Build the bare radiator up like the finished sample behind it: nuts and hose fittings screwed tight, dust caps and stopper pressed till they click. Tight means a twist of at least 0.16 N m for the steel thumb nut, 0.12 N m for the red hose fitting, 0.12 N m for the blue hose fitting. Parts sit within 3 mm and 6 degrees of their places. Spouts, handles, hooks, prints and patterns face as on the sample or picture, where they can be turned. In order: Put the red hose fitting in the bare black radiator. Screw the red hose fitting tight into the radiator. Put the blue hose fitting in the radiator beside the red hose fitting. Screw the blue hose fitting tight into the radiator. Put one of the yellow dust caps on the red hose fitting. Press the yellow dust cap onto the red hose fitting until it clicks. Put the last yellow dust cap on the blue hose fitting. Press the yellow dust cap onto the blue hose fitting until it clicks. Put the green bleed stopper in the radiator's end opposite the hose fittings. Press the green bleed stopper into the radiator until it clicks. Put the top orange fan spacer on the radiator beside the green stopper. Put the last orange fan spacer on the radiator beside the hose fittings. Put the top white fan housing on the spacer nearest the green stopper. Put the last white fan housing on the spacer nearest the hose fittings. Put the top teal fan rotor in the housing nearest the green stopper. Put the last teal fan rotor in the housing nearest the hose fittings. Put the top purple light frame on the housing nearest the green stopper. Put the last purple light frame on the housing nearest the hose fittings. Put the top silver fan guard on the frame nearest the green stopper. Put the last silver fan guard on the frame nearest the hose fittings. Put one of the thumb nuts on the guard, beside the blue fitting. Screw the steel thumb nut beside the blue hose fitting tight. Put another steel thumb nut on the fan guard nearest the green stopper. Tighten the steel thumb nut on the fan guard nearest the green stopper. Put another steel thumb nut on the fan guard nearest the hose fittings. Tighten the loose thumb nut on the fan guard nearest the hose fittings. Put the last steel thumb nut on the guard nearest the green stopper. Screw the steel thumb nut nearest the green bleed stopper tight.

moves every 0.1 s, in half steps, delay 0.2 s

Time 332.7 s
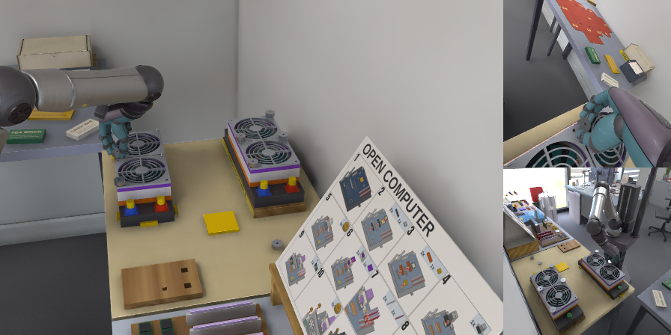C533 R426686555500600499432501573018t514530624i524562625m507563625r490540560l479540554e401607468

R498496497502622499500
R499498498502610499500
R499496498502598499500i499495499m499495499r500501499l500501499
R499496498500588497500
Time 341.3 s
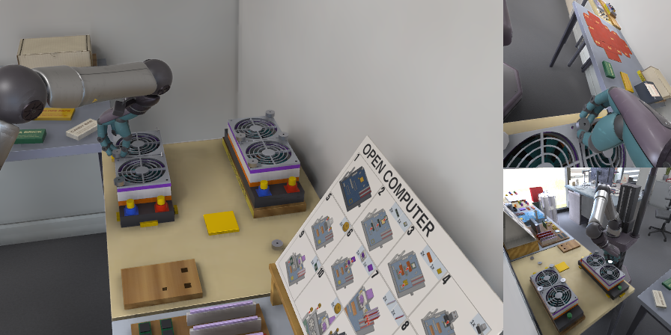C533 R426686555500600499413501550017t514530624i523562625m506561625r490540560l479539554e405611477

R500498497503642500500r500501498l500501499
R499496496502634499500
R498496497502626499500
R498498497502612499500t503511497r499501499l500501499
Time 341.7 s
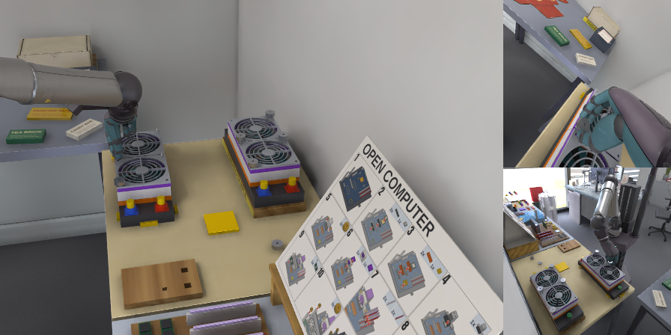C533 R426686555499600499466501594017t514530624i523562625m506561625r490541558l478540552e388600468

R498498497502598499500
R499498498502588499500
R497496500502582499500e446494512
R497496500500578497500
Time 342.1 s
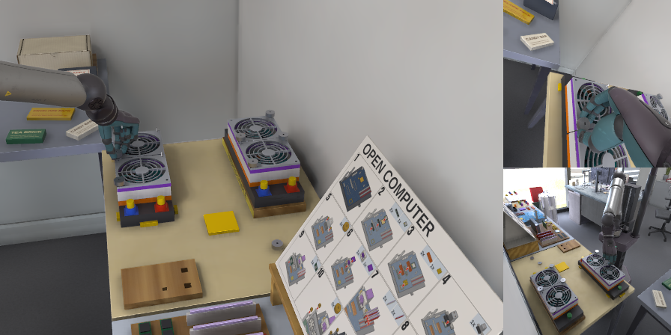C533 R426686555499600499537501593017t515530624i523563625m506562625r490542556l478542551e372596466

R497496500500578497500e459498525
R497496500500580497500
R497496500500584497500e473504537
R500496500500596497500
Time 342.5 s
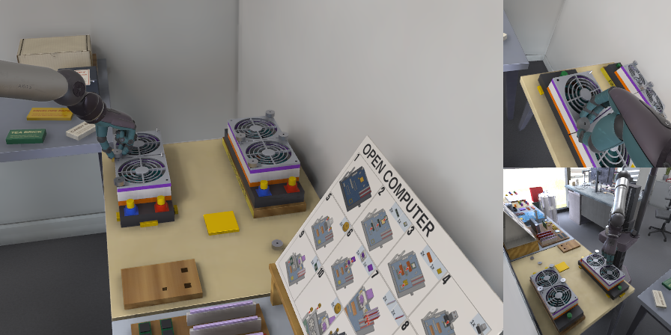C533 R426686555499600500573501568017t515530624i523563625m506562625r490542556l478542551e364595468

R500496500499608498500
R500496500499622498500
R500496500498632497500
R500496500498638497500
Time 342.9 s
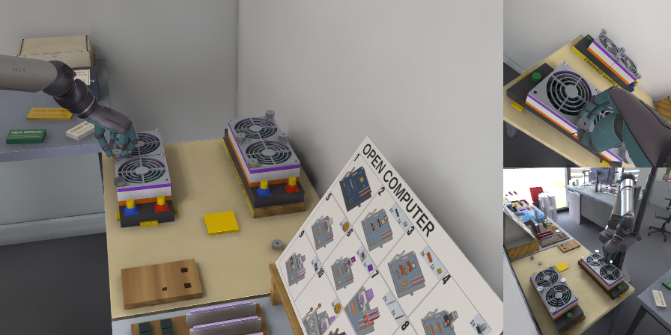C533 R426686555498600500598502520017t515531624i523563625m506562625r490542556l478542551e361596475

R500496500498642497500
R499496498499642498500
R499496498499642498500
R499496498499642498500
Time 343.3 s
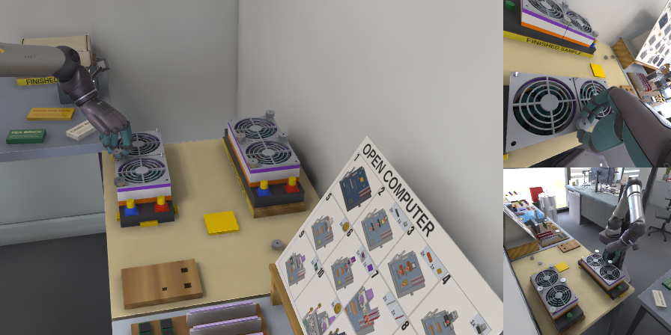C533 R426686555499600501584501446017t515530624i523563625m506562625r490542556l478542551e360601492

R499496498498640501500
R499496498498622501500
R499496498498600501500
R500496497498564501500
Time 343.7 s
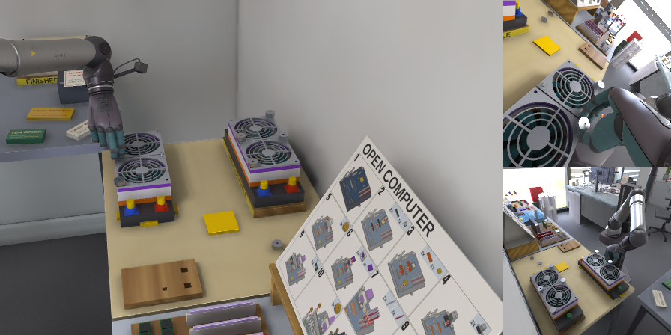C533 R426686555500600501521501402017t515530624i523563625m506562625r490542556l478542551e365612510

hold
hold
R500496497500504500500
hold
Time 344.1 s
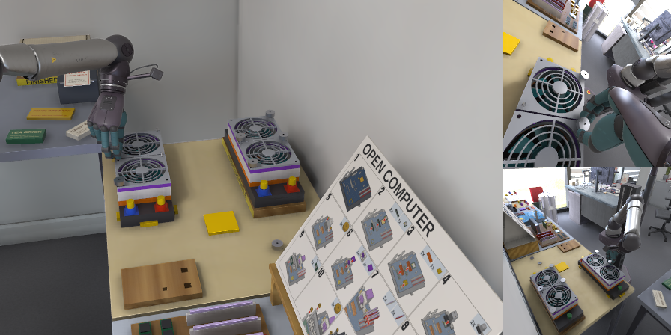C533 R426686555500600500485500401017t515530624i523563625m506562625r490542556l478542551e371618517

Rt501510498i499494498m500496498r500501499
R499498496t501505499i500497499m500497499r500501500
Rt500501500i500499500m500499500r500499500
R498500497500490500500t500498500i500502500m500502500r500499500
R499500498500472500500t500497500i500505500m500504500
R499500498500442500500t501492500i500509500m500510500r500500502l500499501
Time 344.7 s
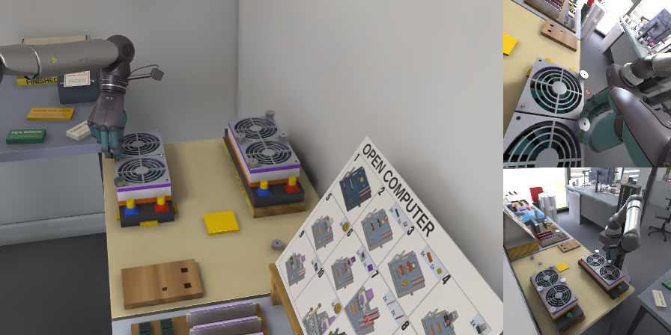C533 R426686555500600500484500401018t514529624i524563625m506562625r490542556l478542551e372619517

R499500498500408500500t501492500m500509500l500499504
R498498497500380500500t501495500r500499506l500499503
R496498498500364500500t500499500r500499504l501499505
R498498497500358500500
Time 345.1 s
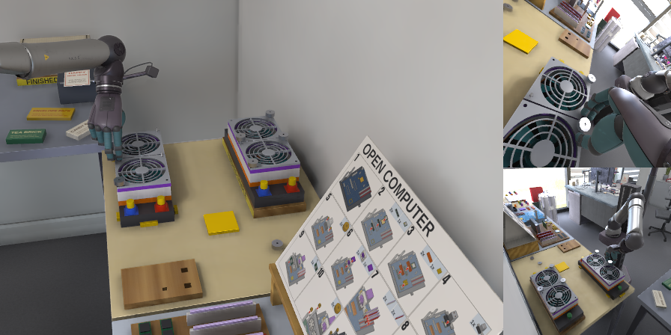C533 R426686555500600500511500401033t515522624i524571625m506570625r490541558l478541552e368615514

R497498500500354500500r500500502l500500503
R497498500502354499500r500500502l500500502
R497498500502354499500r500500502
R496498498502358499500r500500502
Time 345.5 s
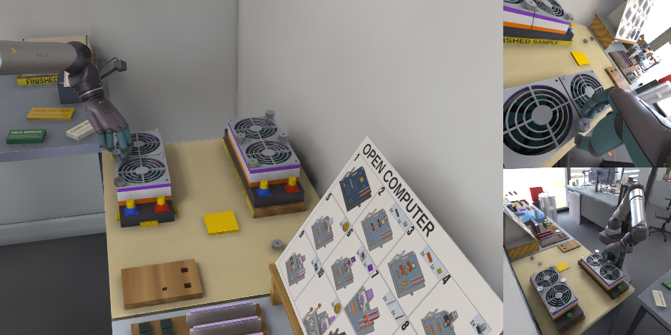C533 R426686555499600500577501436036t515521624i524572625m506572625r490540562l478540557e361604499

R498498497502366499500r500500502l501500501
R498498497502376499500r500500502
R498498497502392499500
R499496498503406498500l500499500
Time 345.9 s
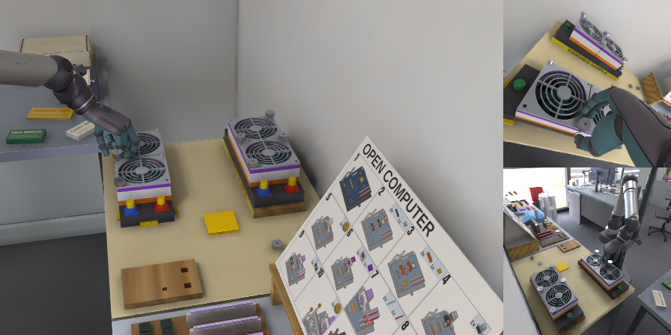C533 R426686555499600500599502511036t515521624i524572625m506572625r490540565l478540559e360597479

R500496497503416498500e520496461
R502496496502422499500
R503496495502422499500e537500473
R502496496502422499500
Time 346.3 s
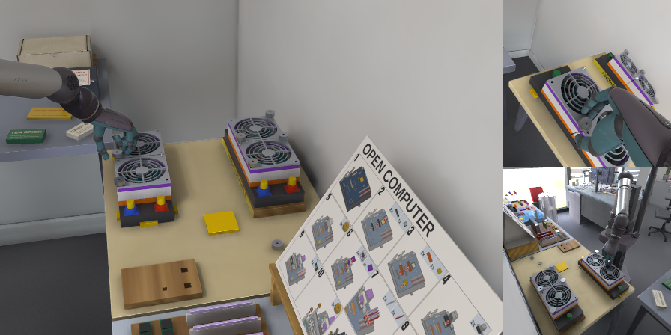C533 R425686555499600499577501564036t515521624i524572625m506572625r490540566l478539559e362595470

R502498499503422500500
R502496499503414500500
R500496500503402500500
R500496500503390500500
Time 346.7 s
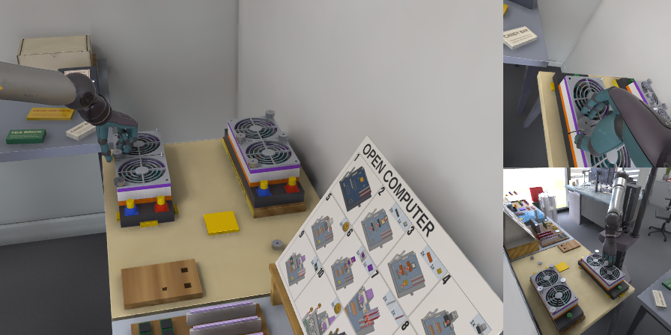C533 R426686555500600499543501590036t515521624i524572625m506572625r490540566l478539559e368595467

R500498500503376500500e610532513
R499498498501366502500
R500498497501358502500
R501498494501356502500
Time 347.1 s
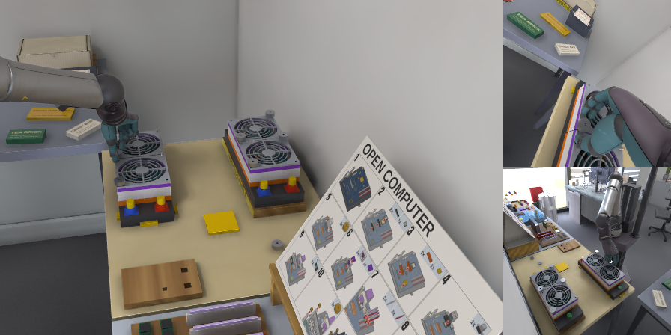C533 R426686555500600499486501599036t515521624i524572625m506572625r490540566l478539559e381598468

R501500494500356500500
R501502494500356500500
R500502497498356501500
R500502497497360500500
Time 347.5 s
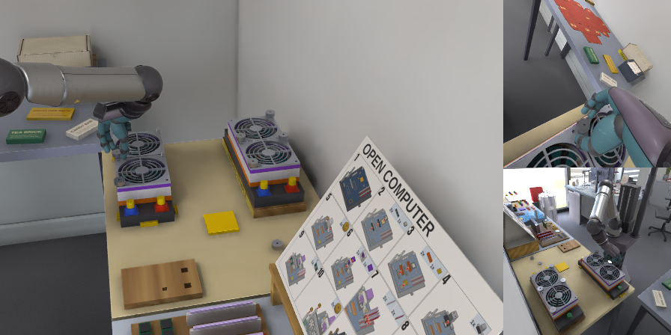C533 R426686555500600500419500559036t515521624i524572625m506572625r490540566l478539559e401608474

R500500497497380500500
R499500498497406500500
R499500498497442500500
R499500498
